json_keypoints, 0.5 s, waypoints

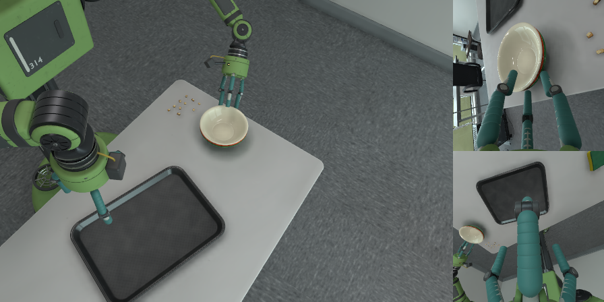R 519 -212 355, 0 0 -100, 0 -100 0, 102. L 478 317 68, 32 -71 -63, -92 -7 -39, 46. Camera 830 -337 980, -24 47 -85, 82 56 8
{"right": {"points": [518.6, -212.0, 475.3, 518.7, -151.0, 355.3, 518.6, -272.9, 355.3]}, "left": {"points": [439.6, 402.3, 143.0, 447.6, 314.9, 54.7, 508.2, 319.3, 80.5]}}

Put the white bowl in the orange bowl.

{"right": {"points": [518.7, -211.9, 475.2, 518.7, -150.8, 355.3, 518.7, -272.8, 355.2]}, "left": {"points": [434.2, 414.7, 166.1, 442.4, 327.2, 78.1, 502.6, 331.6, 103.8]}}
